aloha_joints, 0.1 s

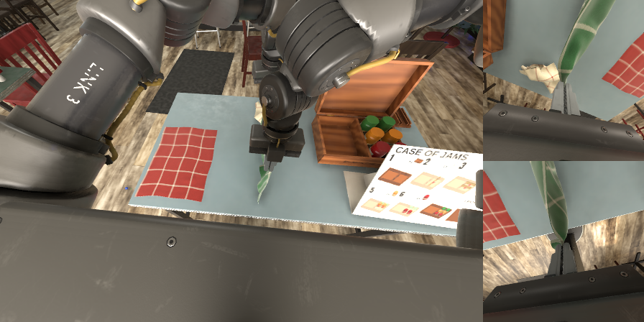R joints 116 7 -98 130 -65 22 37, 325 -47 277, -12 0 -99, -2 -100 0, 2. L joints 113 -16 -126 57 -62 32 0, 630 -36 269, 16 0 -99, -24 97 -4, 2. Torso joints 779. Base. Head 6 60. Camera 116 7 658, 49 5 -87, 10 -100 0
[1.969, -0.278, -2.200, 0.986, -1.089, 0.564, 0.005, 0.02, 2.030, 0.117, -1.718, 2.261, -1.130, 0.393, 0.638, 0.02, 0.779, 0.000, 0.000, 0.000, 0.098, 1.051]

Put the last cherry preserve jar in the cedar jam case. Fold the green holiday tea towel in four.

[1.997, -0.316, -2.234, 0.931, -1.084, 0.617, -0.151, 0.00, 2.055, 0.133, -1.690, 2.270, -1.124, 0.436, 0.643, 0.04, 0.780, 0.000, 0.000, 0.000, 0.095, 1.050]
